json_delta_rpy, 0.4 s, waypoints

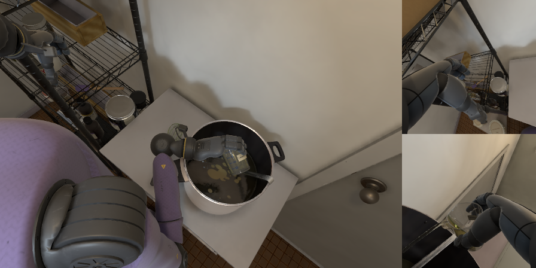R 218 -521 321, -17 -79 -59, -7 -59 81, 60, tips 18 2 106, 26 78 107, 7 78 107. L 407 -80 484, 0 0 -100, -100 0 0, 83, tips 17 11 104, 26 -92 107, 7 -92 107. Camera -13 -354 916, 44 -12 -89, -9 -99 9

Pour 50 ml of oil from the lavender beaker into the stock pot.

{"right": {"position": {"x": -0.1, "y": 0.9, "z": 0.5}, "rotation": {"roll": -0.1, "pitch": 0.2, "yaw": 0.0}, "grip": 0.55, "thumb": {"thumb_x": 0.4, "thumb_y": 23.5, "thumb_z": -1.4}, "index": {"index_x": 0.0, "index_y": -16.3, "index_z": -2.1}, "middle": {"middle_x": 0.0, "middle_y": -8.4, "middle_z": -0.1}}, "left": {"position": {"x": 0.2, "y": 0.6, "z": -0.3}}}
